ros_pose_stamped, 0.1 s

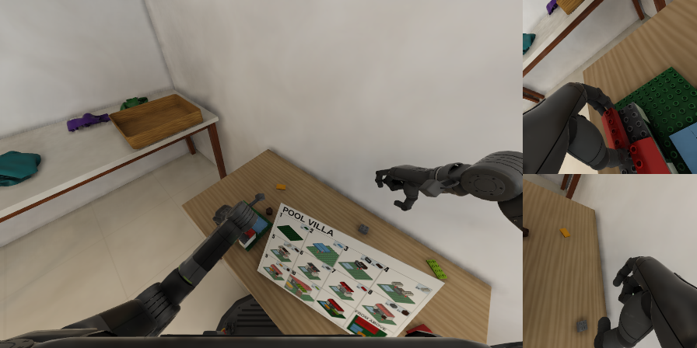R 372 -370 310, 0 1 -100, 97 26 1, 32, tips 15 14 108, 15 80 110, 6 43 74, -10 40 66, -21 39 59. L 408 123 73, 0 0 -100, -66 -75 0, 58, tips 14 -9 124, 23 -82 125, 6 -83 126, -10 -43 56, -22 -42 51. Base. Head 0 47. Camera 70 -2 728, 68 0 -73, 0 -100 0
right_pose: {position: {x: 0.3720, y: -0.3700, z: 0.3099}, orientation: {x: -0.609, y: -0.793, z: -0.004, w: 0.001}}
right_gripper: {position: 0.0324}
right_thumb: {thumb_x: 0.0153, thumb_y: 0.0141, thumb_z: 0.1083}
right_index: {index_x: 0.0154, index_y: 0.0795, index_z: 0.1096}
right_middle: {middle_x: 0.0062, middle_y: 0.0434, middle_z: 0.0744}
right_ring: {ring_x: -0.0097, ring_y: 0.0403, ring_z: 0.0661}
right_little: {little_x: -0.0211, little_y: 0.0394, little_z: 0.0591}
left_pose: {position: {x: 0.4079, y: 0.1228, z: 0.0733}, orientation: {x: 0.936, y: -0.353, z: 0.000, w: 0.000}}
left_gripper: {position: 0.0582}
left_thumb: {thumb_x: 0.0145, thumb_y: -0.0093, thumb_z: 0.1244}
left_index: {index_x: 0.0234, index_y: -0.0823, index_z: 0.1255}
left_middle: {middle_x: 0.0061, middle_y: -0.0827, middle_z: 0.1257}
left_ring: {ring_x: -0.0099, ring_y: -0.0432, ring_z: 0.0557}
left_little: {little_x: -0.0218, little_y: -0.0415, little_z: 0.0507}
base: {forward: 0.0000, left: 0.0000, turn_left: 0.000}
head: {pan: 0.000, tilt: 0.820}

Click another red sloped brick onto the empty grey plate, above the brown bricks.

right_pose: {position: {x: 0.3720, y: -0.3701, z: 0.3099}, orientation: {x: -0.609, y: -0.793, z: -0.004, w: 0.001}}
right_gripper: {position: 0.0325}
right_index: {index_x: 0.0153, index_y: 0.0794, index_z: 0.1095}
right_middle: {middle_x: 0.0061, middle_y: 0.0437, middle_z: 0.0739}
right_ring: {ring_x: -0.0098, ring_y: 0.0404, ring_z: 0.0662}
right_little: {little_x: -0.0209, little_y: 0.0393, little_z: 0.0599}
left_pose: {position: {x: 0.4082, y: 0.1230, z: 0.0704}, orientation: {x: 0.936, y: -0.353, z: 0.000, w: 0.001}}
left_gripper: {position: 0.0434}
left_thumb: {thumb_x: 0.0155, thumb_y: -0.0313, thumb_z: 0.1215}
left_index: {index_x: 0.0226, index_y: -0.0709, index_z: 0.1244}
left_middle: {middle_x: 0.0059, middle_y: -0.0727, middle_z: 0.1241}
left_ring: {ring_x: -0.0102, ring_y: -0.0426, ring_z: 0.0558}
left_little: {little_x: -0.0213, little_y: -0.0410, little_z: 0.0511}
base: {forward: 0.0000, left: -0.0001, turn_left: 0.000}
